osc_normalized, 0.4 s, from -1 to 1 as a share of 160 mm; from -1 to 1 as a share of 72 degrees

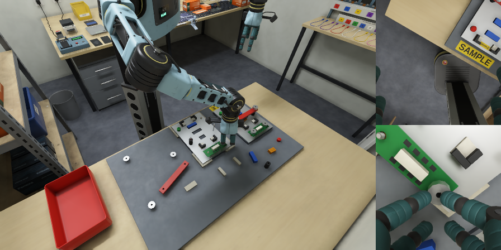R 494 -226 77, 8 2 -100, -27 96 0, 8, tips 18 -14 131, 19 10 129, -19 14 131, -19 -14 131. L 435 183 315, 0 0 -100, 0 -100 0, 112, tips 19 66 131, 19 -66 131, -19 -66 131, -19 66 131. Base. Camera 550 -733 716, -29 60 -75, 91 42 -1

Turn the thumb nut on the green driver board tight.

[-0.035, -0.086, 0.000, -0.006, -0.001, -0.706, 0.63, 0.000, 0.000, 0.000, 0.000, 0.019, 0.004, 0.000, 0.000, 0.000, 0.000, 0.000, 0.000, 0.000, 0.000, 0.000, 0.000, 0.000, 0.000, -1.00, 0.000, 0.000, 0.000, 0.000, 0.000, 0.000, 0.000, 0.000, 0.000, 0.000, 0.000, 0.000, 0.000, 0.000, 0.000]
